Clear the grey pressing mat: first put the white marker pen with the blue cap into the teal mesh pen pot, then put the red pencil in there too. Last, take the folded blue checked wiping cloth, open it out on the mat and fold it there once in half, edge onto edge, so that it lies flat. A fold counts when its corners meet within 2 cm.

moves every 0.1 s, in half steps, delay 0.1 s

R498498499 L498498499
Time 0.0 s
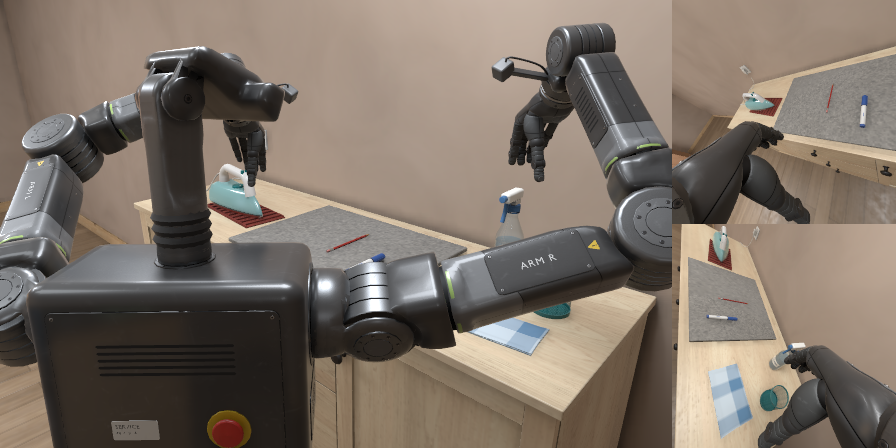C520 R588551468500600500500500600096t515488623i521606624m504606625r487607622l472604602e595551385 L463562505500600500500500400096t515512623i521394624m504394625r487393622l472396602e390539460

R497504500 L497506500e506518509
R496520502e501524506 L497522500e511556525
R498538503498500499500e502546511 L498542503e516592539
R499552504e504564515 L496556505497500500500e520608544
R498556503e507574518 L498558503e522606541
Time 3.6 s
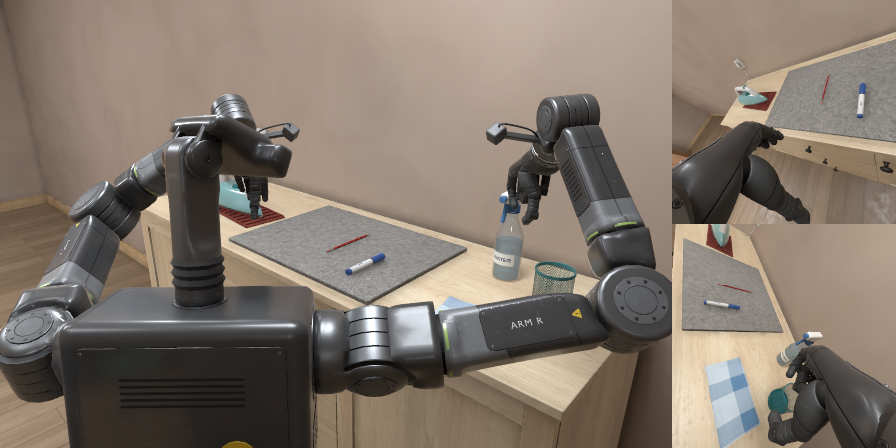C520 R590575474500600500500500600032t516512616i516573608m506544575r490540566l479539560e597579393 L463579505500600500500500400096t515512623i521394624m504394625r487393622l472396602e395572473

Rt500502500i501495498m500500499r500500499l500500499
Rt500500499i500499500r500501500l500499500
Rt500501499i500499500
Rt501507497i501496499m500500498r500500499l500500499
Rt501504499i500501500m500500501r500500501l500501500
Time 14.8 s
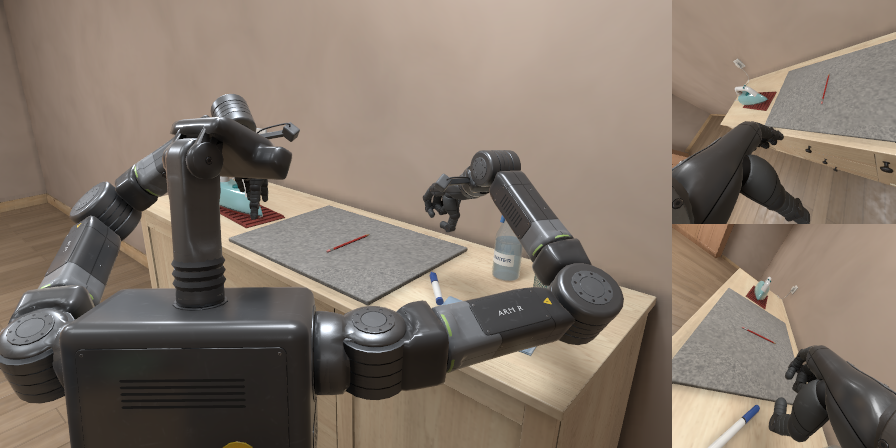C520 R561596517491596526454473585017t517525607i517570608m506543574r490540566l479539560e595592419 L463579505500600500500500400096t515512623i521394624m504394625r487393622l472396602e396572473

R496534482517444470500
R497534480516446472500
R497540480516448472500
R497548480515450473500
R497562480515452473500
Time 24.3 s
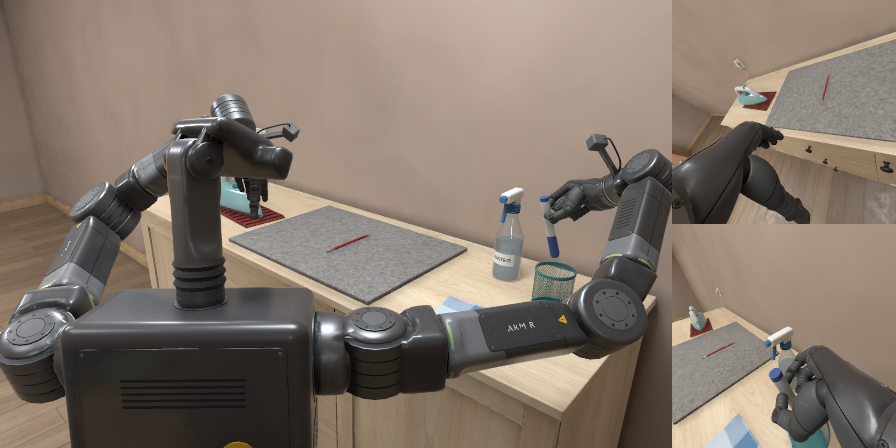C520 R612585496433571521526496596005t518533606i518559608m506544564r490542557l478542551e597592409 L462579505500600500500500400096t515512623i521394624m504394625r487393622l472396602e395572473

Rt500503498i501494497e499496504
Rt500502499i501495498
Rm500499501r500500501l500500501
Rm500499502r500499501l500499501
R498500499
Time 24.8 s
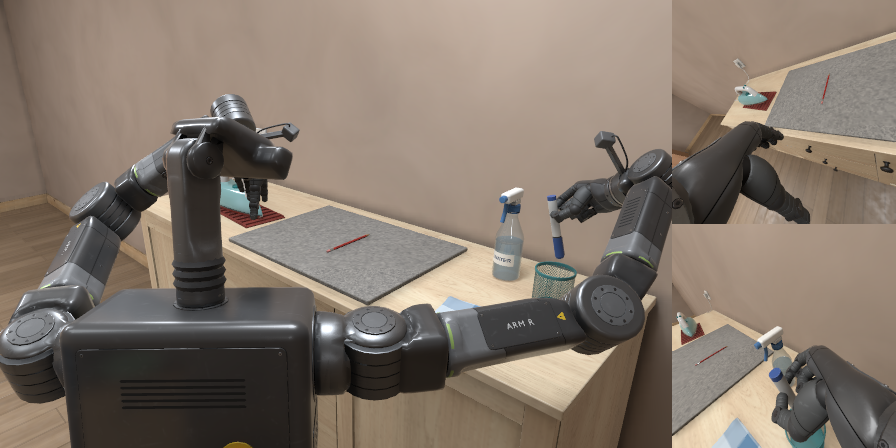C520 R614585496432569523531500595005t518533606i518560608m506545563r490543556l478542551e597591410 L462579505500600500500500400096t515512623i521394624m504394625r487393622l472396602e395572473

R500508497
R500524497
R502544497
R502560497
R504570498
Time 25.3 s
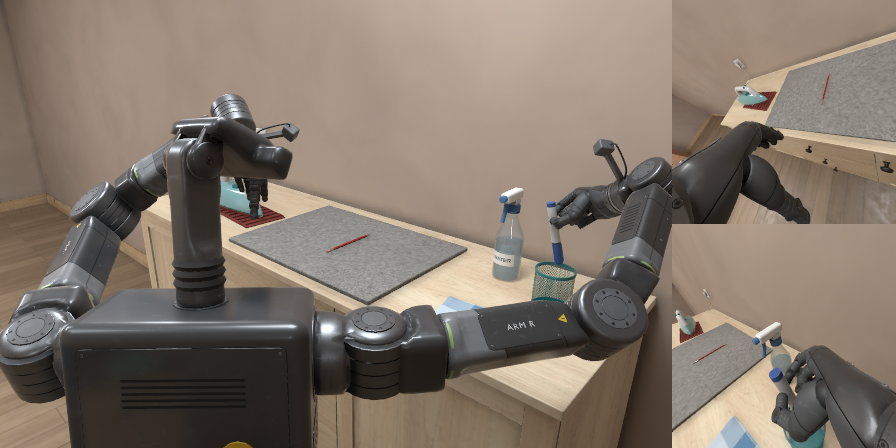C520 R614590496432569523531500595005t518533606i518560608m506544565r490542557l478541552e598592408 L462579505500600500500500400096t515512623i521394624m504394625r487393622l472396602e395572473

R504570498
R502562497501498498500
R500550497
R500538497
R500528497
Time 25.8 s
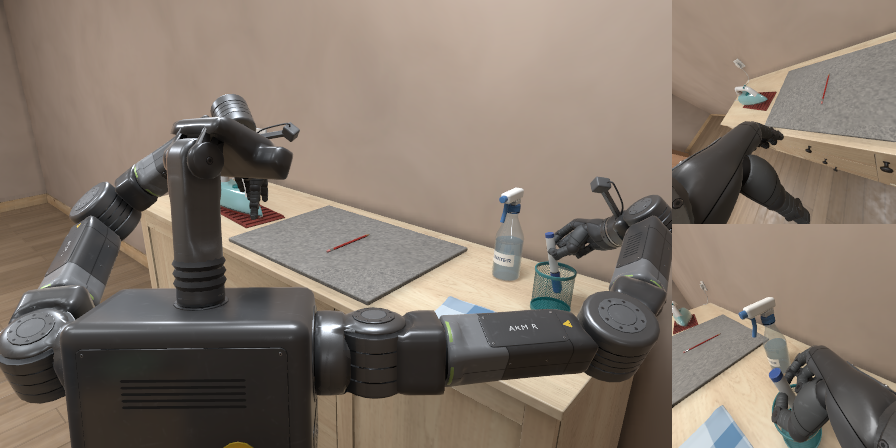C520 R616606496432570522530499595005t518533606i518560608m506544565r490542557l478541552e598594401 L462579505500600500500500400096t515512623i521394624m504394625r487393622l472396602e395572473

R497518498
R497510498
hold
hold
hold
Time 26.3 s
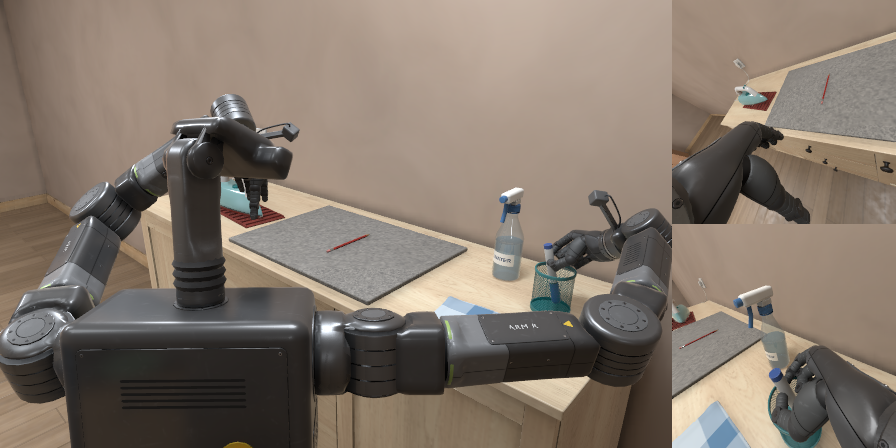C520 R616611496432570522530499595005t518533606i518560608m506544565r490542557l478541552e599594400 L462579505500600500500500400096t515512623i521394624m504394625r487393622l472396602e395572473

Rt500501499i501497498
Rt500501500i500499500
Rt500499500i500501500
Rt500498500i500501500
Rt500498500i500502500
Rt500497500i500502500
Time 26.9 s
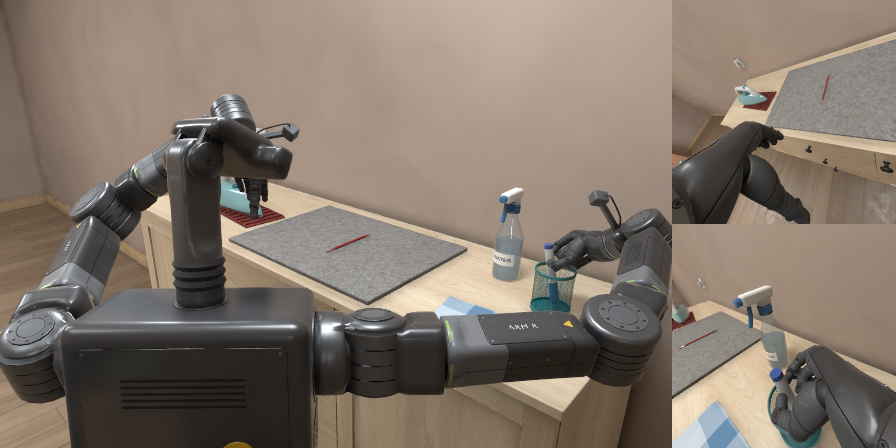C520 R616611496432570522530499595007t518531607i518561609m506544565r490542557l478541552e599594399 L462579505500600500500500400096t515512623i521394624m504394625r487393622l472396602e395572473

Rt500493500i499507499m500500502r500500502l500500502
Ri499508499m500499505
Rt499496500i499506499m500500506r500498506l501498505
Rm500500506
Rm500500505r500499505l501499504
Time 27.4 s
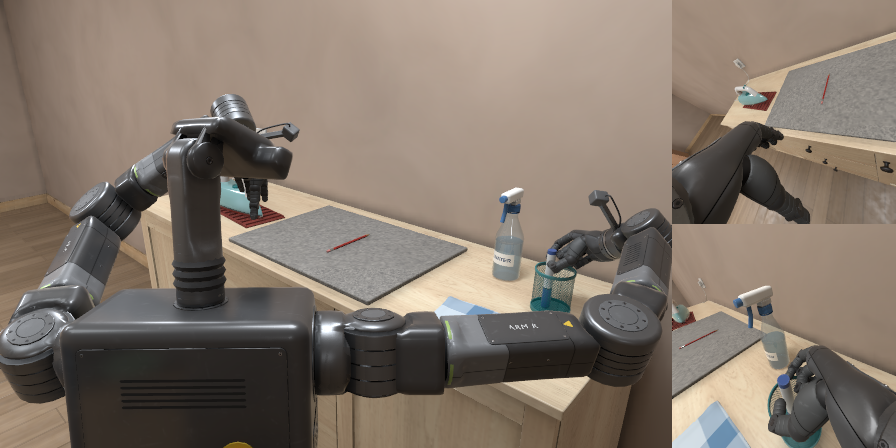C520 R616611496432570522530499595018t517524607i517569608m506543569r490542560l478540555e599594400 L462579505500600500500500400096t515512623i521394624m504394625r487393622l472396602e395572473

Rl500500502
Rr500500502l500500502
hold
hold
hold
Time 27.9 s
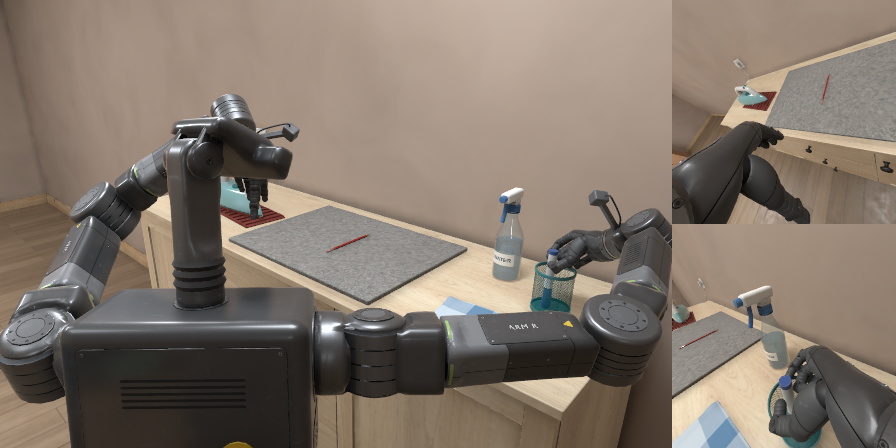C520 R616611496432570522530499595018t517524607i517570608m506543574r490540565l479539559e599594400 L462579505500600500500500400096t515512623i521394624m504394625r487393622l472396602e395572473

hold
hold
hold
hold
hold
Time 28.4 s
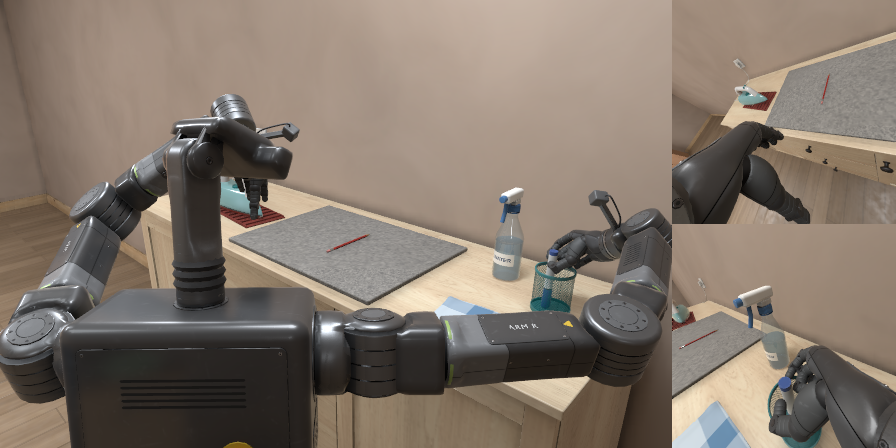C520 R616611496432570522530499595018t517524607i517570608m506543574r490540566l479539559e599594400 L462579505500600500500500400096t515512623i521394624m504394625r487393622l472396602e395572473

hold
hold
hold
hold
hold
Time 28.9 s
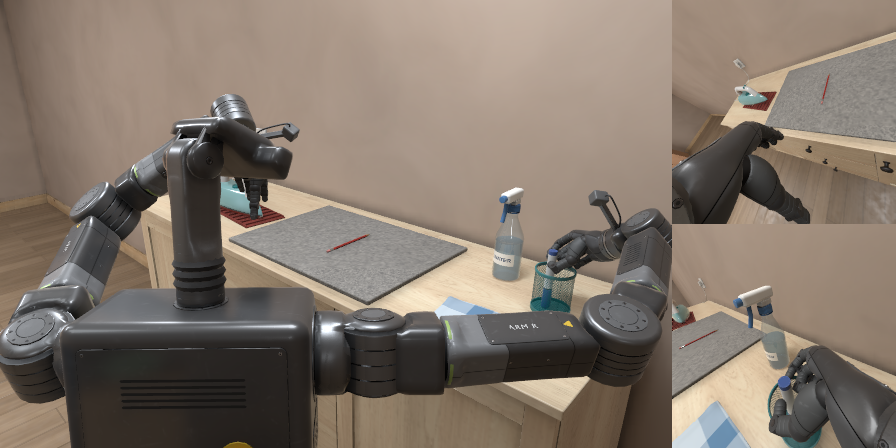C520 R616611496432570522530499595018t517524607i517570608m506543574r490540566l479539559e599594400 L462579505500600500500500400096t515512623i521394624m504394625r487393622l472396602e395572473

R500490497t500501500
R505480496t500503499i500497499m500500499
R512460494t500502500i500498500m500500501
R519444491t500502499i500498499m499500500
R522426491i500500501m500500501
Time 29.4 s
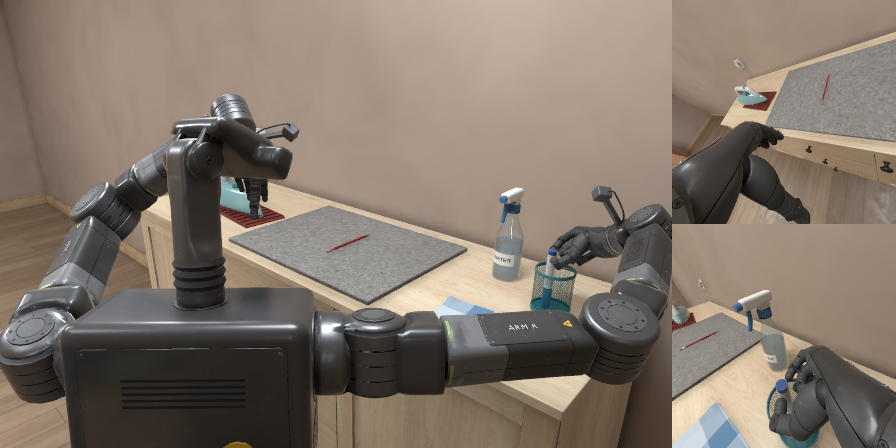C520 R617608496432570522530499595015t517526606i517568607m506543574r490540566l479539559e598594401 L462579505500600500500500400096t515512623i521394624m504394625r487393622l472396602e395572473

R519418491500498497500i500498499m500500499
R494424501500494493500t501504499i501495499m500500497r500500498l500501498
R463442510502488487500t500499500i500500501m500500501r500500501l501500500
R421468524505482479500i500502501m500500501l500500501e504496495
R389488533507478473500t500498501e505502479
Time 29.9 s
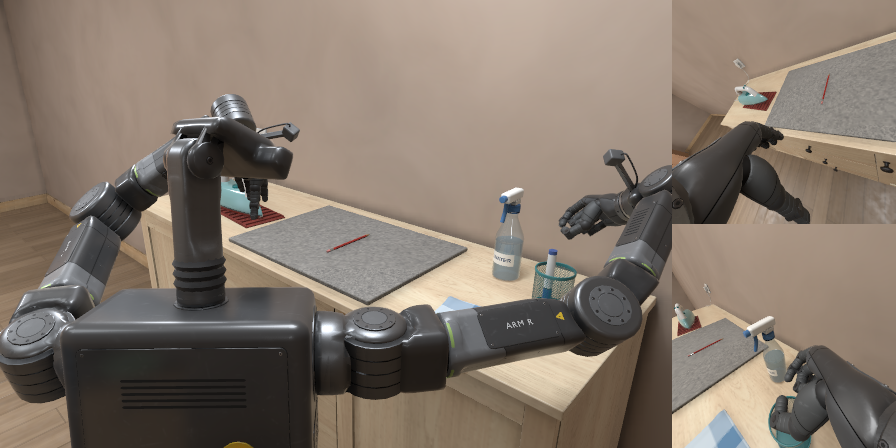C520 R618591496434573520527498596011t517529605i518565607m506543572r490540565l479539558e597592412 L462579505500600500500500400096t515512623i521394624m504394625r487393622l472396602e395572473

R369502540508474469500t500499501e503504482
R362506543508472469500
R364508544508472469500
R362508543508474469500
R363506541508474469500
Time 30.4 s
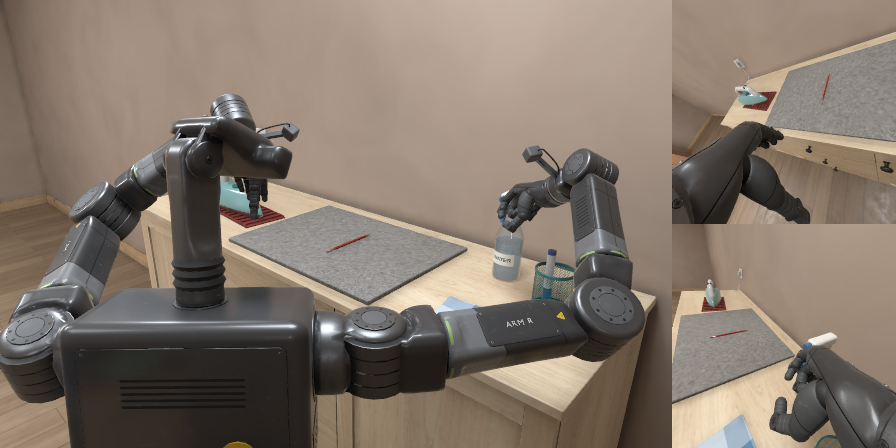C520 R589592506451586512503488599014t517526606i517568608m506543574r490540566l478539560e597593410 L462579505500600500500500400096t515512623i521394624m504394625r487393622l472396602e395572473

R366508541508474469500
R370510546510474470500e481494563
R375514552510474470500e475490571
R382518562509476472500
R391522571507476473500
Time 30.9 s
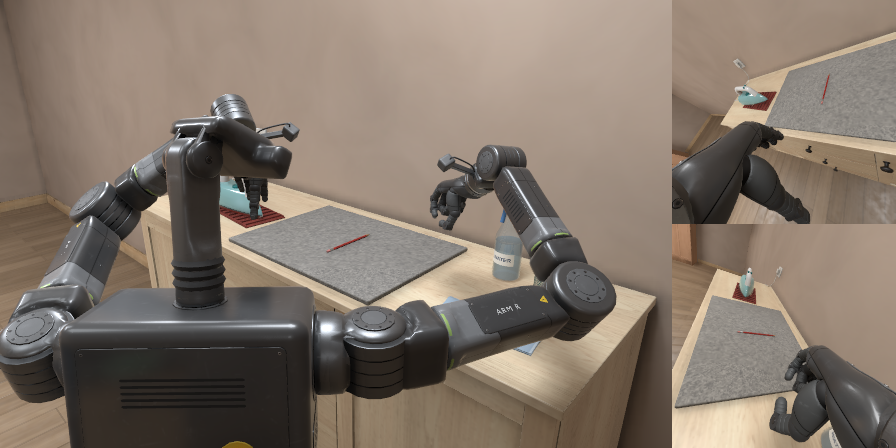C520 R558596518474596510478484596014t517526606i517568608m506543574r490540566l478539560e593592424 L462579505500600500500500400096t515512623i521394624m504394625r487393622l472396602e395572473

R397524576507478473500
R400526575507478473500
R400528575507478473500
R400526578509478474500
R400528578509478474500e417488583
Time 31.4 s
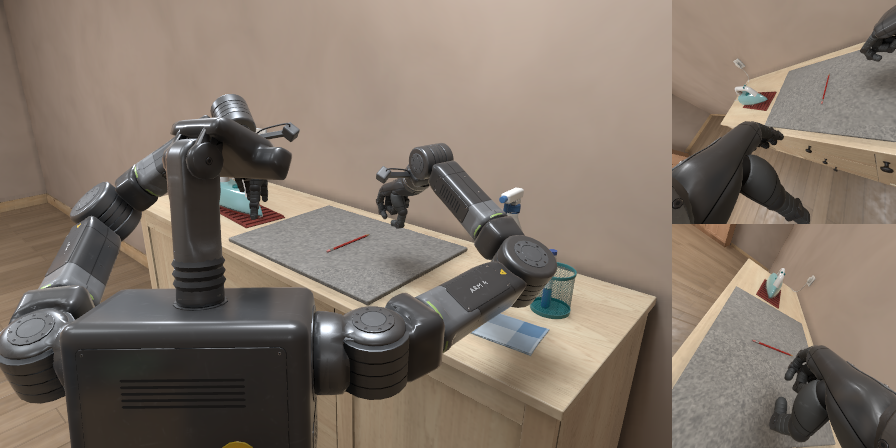C520 R533603537495599512455487588014t517526606i517568608m506543574r490540566l478539560e580590448 L462579505500600500500500400096t515512623i521394624m504394625r487393622l472396602e396572473

R402528577507478473500
R402526577507478473500
R403526575509480474500
R408526571508480476500
R417524563507482478500
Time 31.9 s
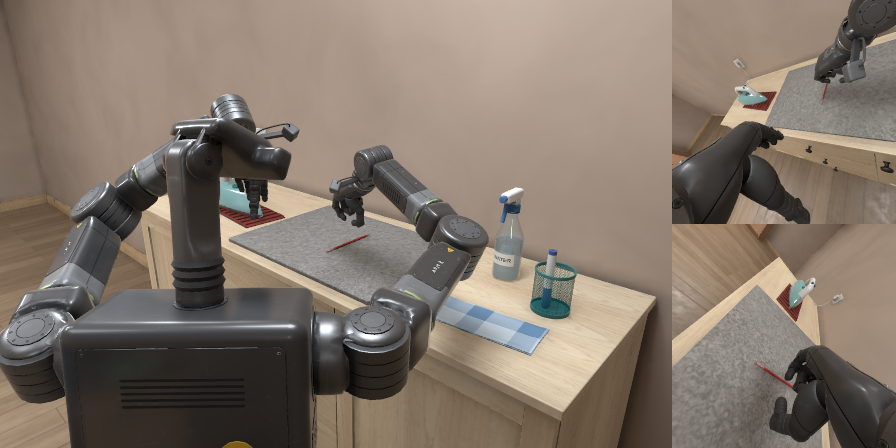C520 R510610557514597518437495578014t517526606i517568608m506543574r490540566l478539560e557588467 L462579505500600500500500400096t515512623i521394624m504394625r487393622l472396602e396572473

R438516547506486482500
R461508529505492489500
R483502513
hold
hold
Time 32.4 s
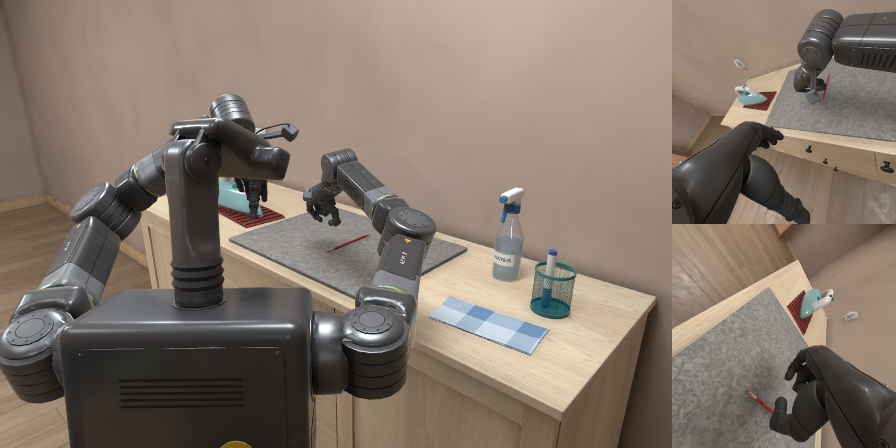C520 R497614568524594523429501571014t517526606i517568608m506543574r490540566l478539560e538587475 L462579505500600500500500400096t515512623i521394624m504394625r487393622l472396602e396572473

hold
hold
R502506501500498500500
R505518504
R512538511
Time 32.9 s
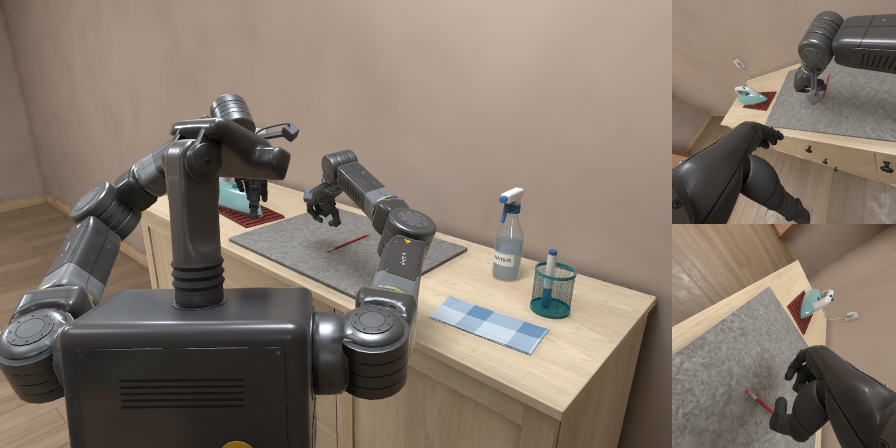C520 R497615569524594524429500570014t517526606i517568608m506543574r490540566l478539560e538587475 L462579505500600500500500400096t515512623i521394624m504394625r487393622l472396602e396572473

R517554515
R518562516e496528502
R515560513e494526501
R510548510503500500500
R503540502
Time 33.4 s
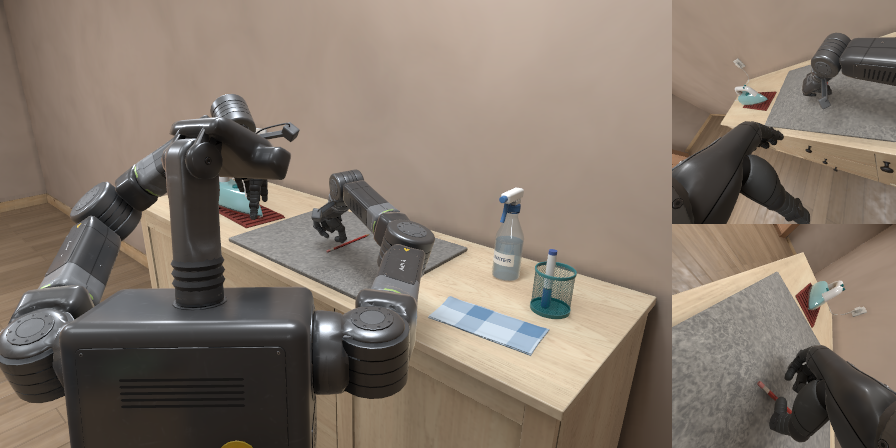C520 R501629573524594524429500570014t517526606i517568608m506543574r490540566l478539560e537593475 L462579505500600500500500400096t515512623i521394624m504394625r487393622l472396602e396572473

R501526498
R500518497
hold
hold
hold
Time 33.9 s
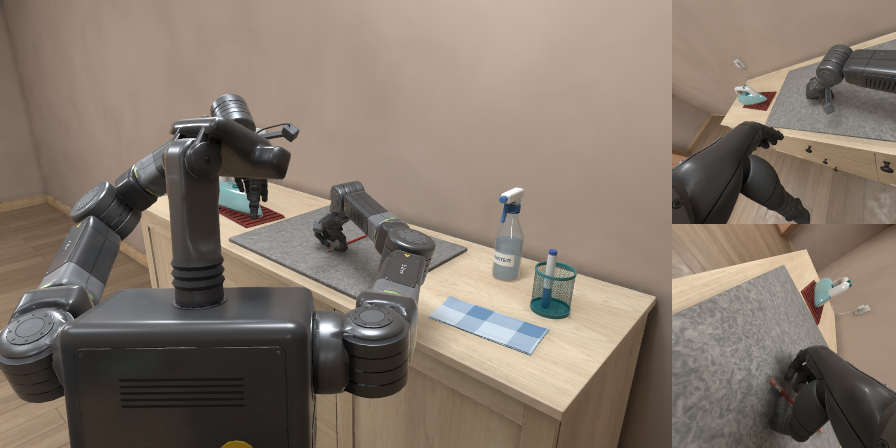C520 R501635573524594525429500570014t517526606i517568608m506543574r490540566l478539560e538597475 L462579505500600500500500400096t515512623i521394624m504394625r487393622l472396602e396572473

R500498497
R500502497
R500506497
R500510497
R500512497
R500496497
hold
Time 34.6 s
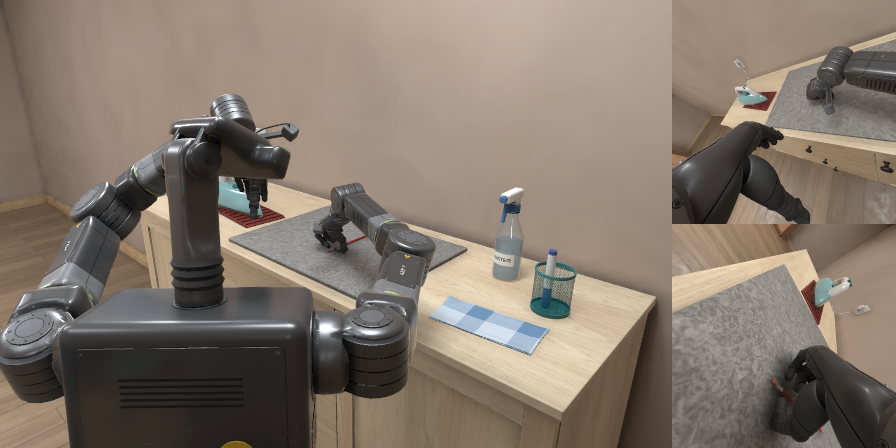C520 R501636573524594525429499570014t517526606i517568607m506543574r490540566l478539560e538598475 L462579505500600500500500400096t515512623i521394624m504394625r487393622l472396602e396572473

hold
hold
hold
Ri499500501
Rt501505500i500496500
Ri500495500
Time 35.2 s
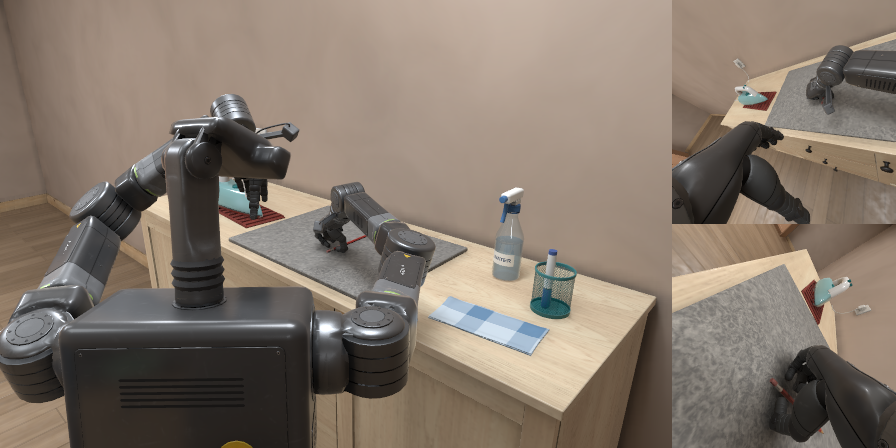C520 R501635573524594525429500570014t517526606i517568608m506543574r490540566l478539560e538597475 L462579505500600500500500400096t515512623i521394624m504394625r487393622l472396602e396572473

Ri501495500
Rt500502500i501495500
R498498496i501495500
Rt500501500i501495500
Rt500502500i500495500
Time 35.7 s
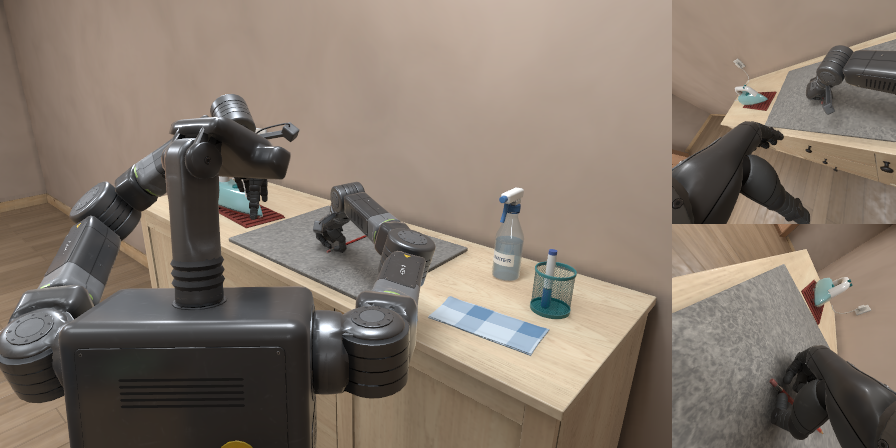C520 R501635573524594525429500570005t518532607i518560608m506543574r490540566l478539560e538597475 L462579505500600500500500400096t515512623i521394624m504394625r487393622l472396602e396572473

Rt500503500i500495500
Rt500504500i500495501
Rt500504500i501495500
Ri501496500
R500500497t500499499i500499499
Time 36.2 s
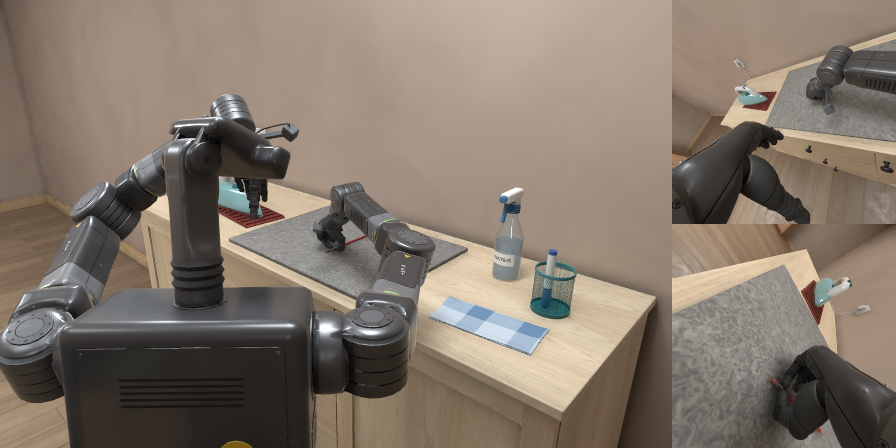C520 R501635573524594525429500570000t518535607i519554608m506543574r490540566l478539560e538597475 L462579505500600500500500400096t515512623i521394624m504394625r487393622l472396602e396572473

R500502497t500501498i500497498m500500499r500500498l501500499
Rt500504497i500496497m500500497r500500497l501500497
hold
Rm500500497r500500497l501500497
Rm500500497r500500497l501500497
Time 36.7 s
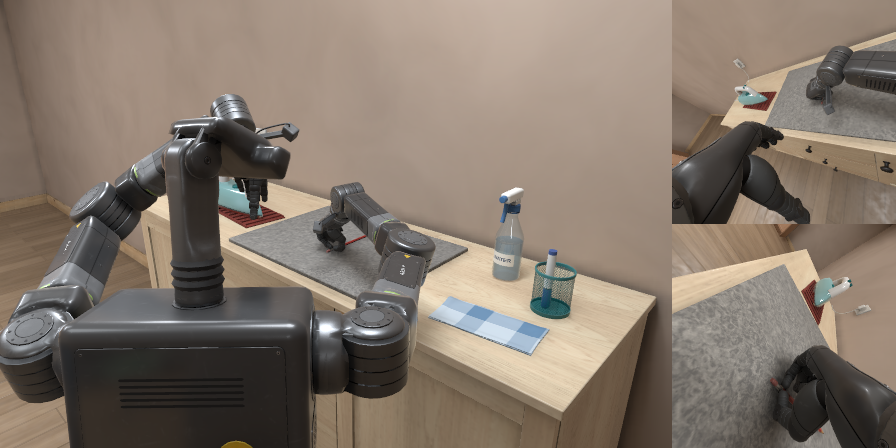C520 R501635573524594525429500570000t518535606i519553607m506543571r490540564l479539557e538597475 L462579505500600500500500400096t515512623i521394624m504394625r487393622l472396602e396572473

Rm500500497
Rm500500497r500500497l500500498
Rm500500497r500500497l500500498
hold
R500498497t501505498m500500497r499501497l500501498
R500496497
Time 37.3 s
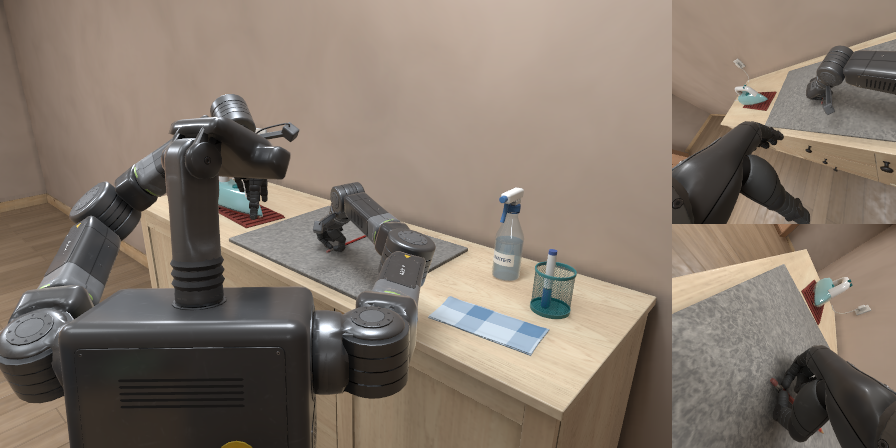C520 R501635573524594525429500570000t518535606i519553607m507544567r491540559l479539554e538597475 L462579505500600500500500400096t515512623i521394624m504394625r487393622l472396602e396572473

R500492497
R500478497t501504498i501496499m500501498r500501499l500501499
R501458496t500503499i500498500m500501499r500502500
R512436484502506507500t500502499m500501501r500501501l500500501
R527422470505514514500m500500503r500500502
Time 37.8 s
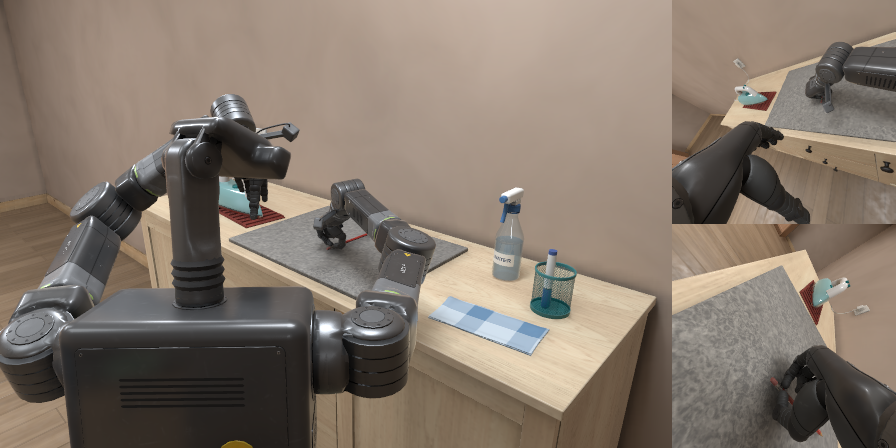C520 R501633573524594524429500570000t518535606i519553608m507544564r490541557l478541552e538596475 L462579505500600500500500400096t515512623i521394624m504394625r487393622l472396602e396572473

R554414450509526524500t500502500i501498499r500500502l500499502
R571414433514536532500t500502500i501497499m500499502
R575422428512538534500t500502499m500500501e619494436
R544452453508524523500t500503499i500497499m499500500l501501500
R513482482t500504498i500497498m500501499r500500499l501501499
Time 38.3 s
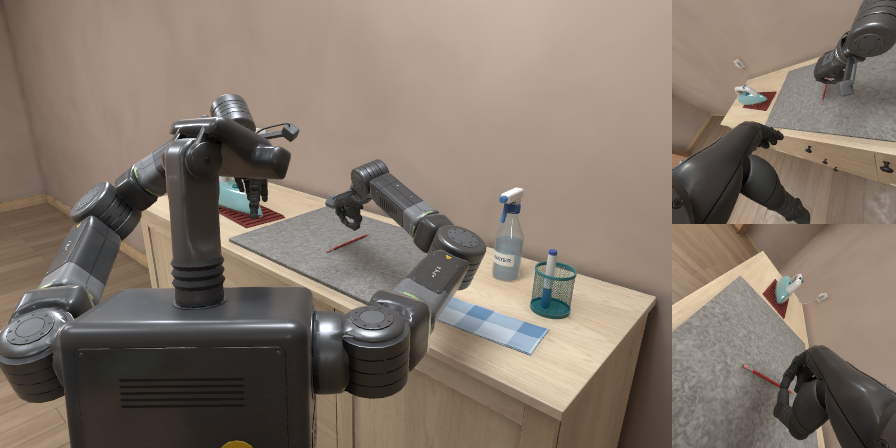C520 R514613561511595529448481583000t518538606i520550607m507544567r490542559l478540554e562593464 L463579505500600500500500400096t515512623i521394624m504394625r487393622l472396602e396572473

Ri500496498m500501498r500501498
R496500502498500499500t500502499i500498499m500500497l500501498
Rt500501500i500499500m500500499r500500499l500500499
Rt500502500m500499502r500499501l500500501
Ri500499499r500499502l500499502
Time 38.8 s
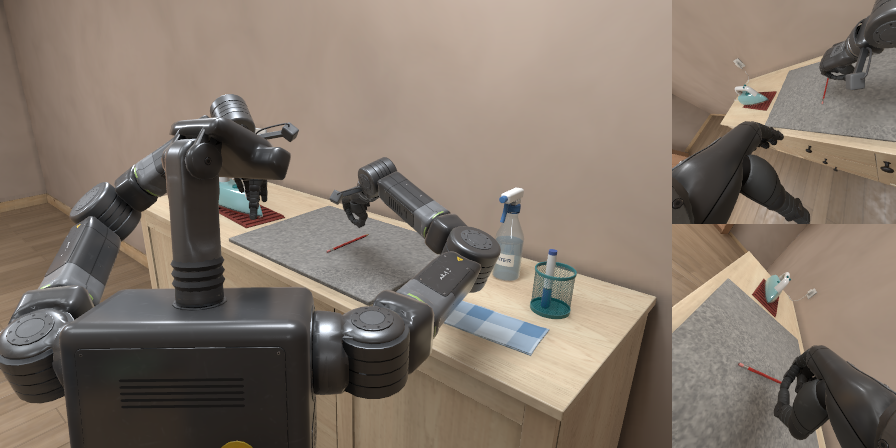C520 R516611560508595529452478585000t518538606i519550607m506545564r490542558l479541552e564592462 L462579505500600500500500400096t515512623i521394624m504394625r487393622l472396602e396572473

Rm500500503
R497498498m500500502
Rr500500501l501500501
R497498498
R492504504497496498500t500499500i500502500m500500502r500500502l500500502
R481514513494490495500t500493501i499509500m500499503r500498503l500500503
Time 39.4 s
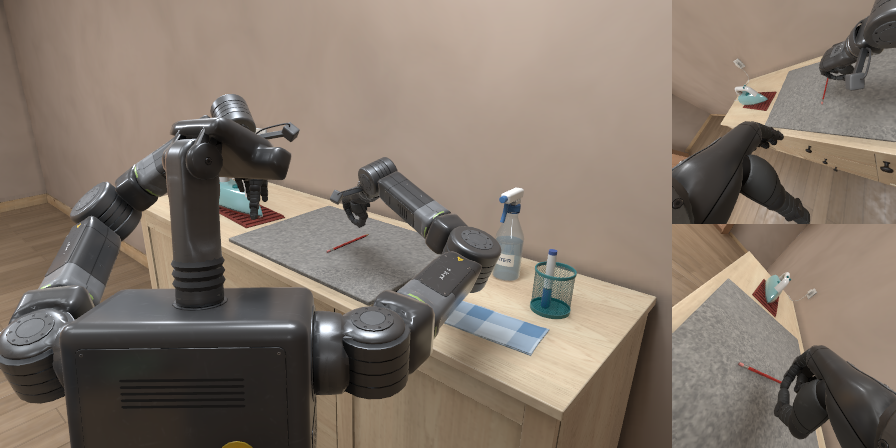C520 R516611559508595529452478585000t518539606i519551607m507544568r490541560l479540554e564592462 L462579505500600500500500400096t515512623i521394624m504394625r487393622l472396602e396572473

R463530527488482493500t500491500i498514500m500498504r500498504
R450544541483474490500t500491500m500499504
R445550544480472490500i499507500r500500502l500500502
R448548541481472489500m500502503r500500502
R462548534486478492500i500501500
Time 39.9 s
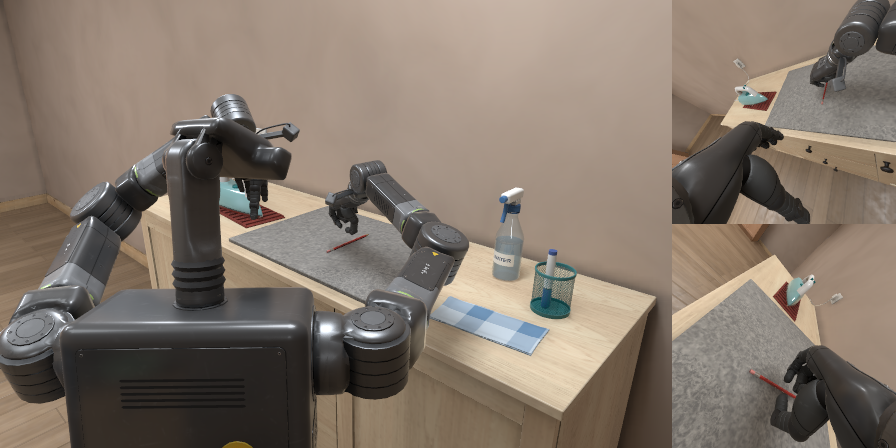C520 R507620567510598519438491578009t517529606i518565608m507542573r490540564l479540558e549593471 L462579505500600500500500400096t515512623i521394624m504394625r487393622l472396602e396572473

R476548529492484494500r500501501l500499501
R493550520495492496500
R500542510
R504530501
R504518498
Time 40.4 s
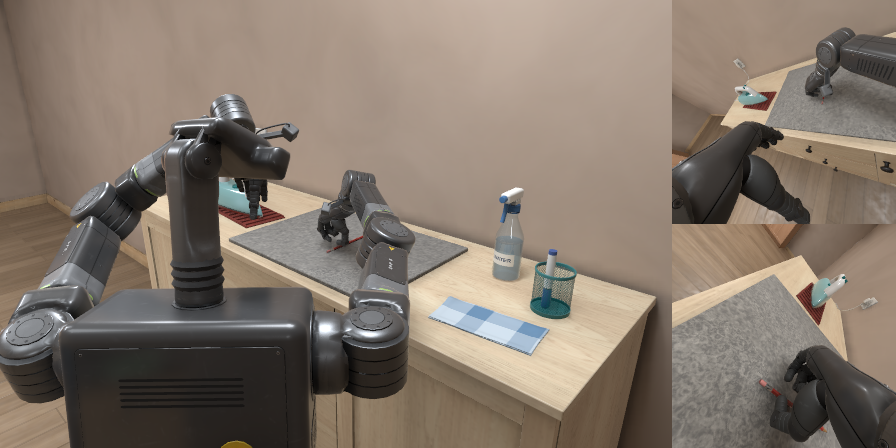C520 R502632574512599512428500570011t518529606i518566608m507544575r490540566l478539559e528593477 L462579505500600500500500400096t515512623i521394624m504394625r487393622l472396602e396572473

R501508496
hold
hold
hold
hold
hold
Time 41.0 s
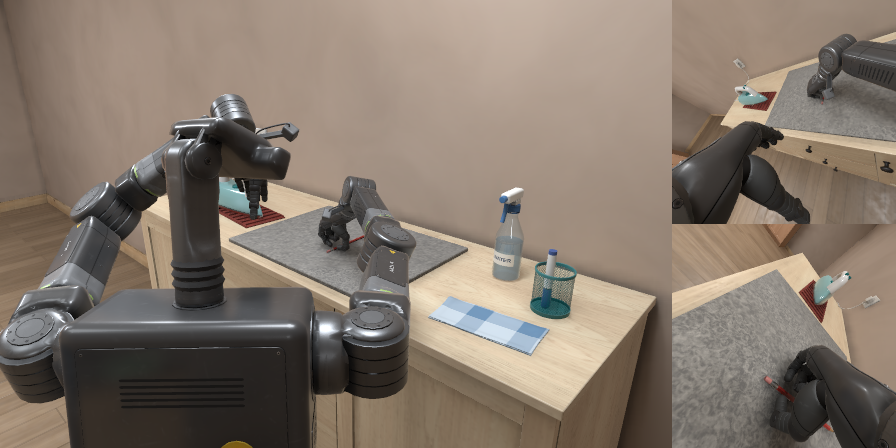C520 R502635574512598513428500570011t518529606i518566608m507544575r490541566l478539559e528595477 L462579505500600500500500400096t515512623i521394624m504394625r487393622l472396602e396572473

R502496494
hold
R500498493
hold
hold
hold
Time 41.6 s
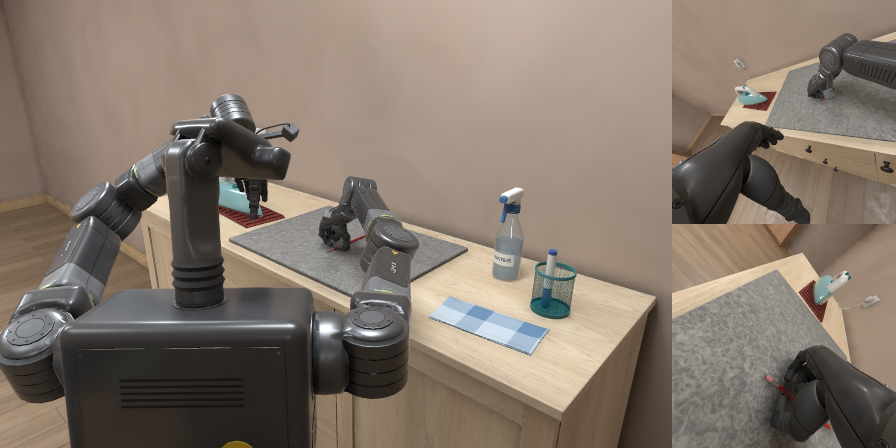C520 R503635574512598513429500570011t518529606i518566608m507544575r490541566l478539559e530595477 L462579505500600500500500400096t515512623i521394624m504394625r487393622l472396602e396572473

hold
R498498496
R498500496
hold
R501502496
hold
R501502496
hold
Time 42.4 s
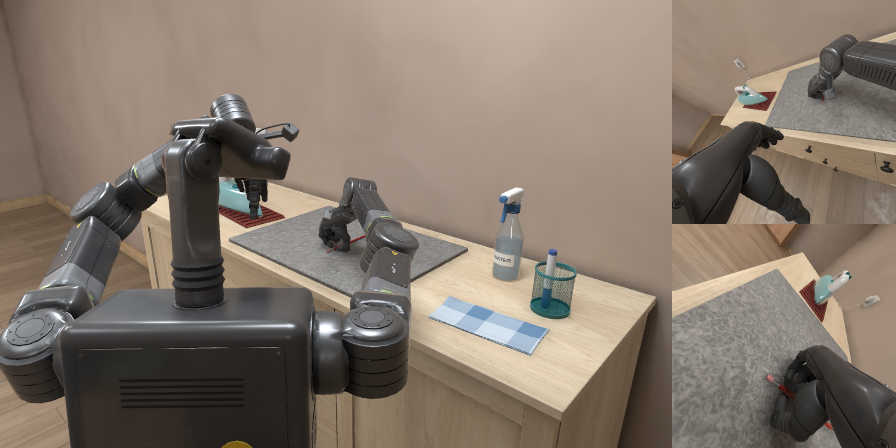C520 R503636574512598513429500570011t518529606i518565607m507544575r490541566l478539559e530596477 L462579505500600500500500400096t515512623i521394624m504394625r487393622l472396602e396572473

hold
R498500496
Ri500500501
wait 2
Rt500504500i500497501
Rt500505500i500496501
Ri500496501
Ri501495500
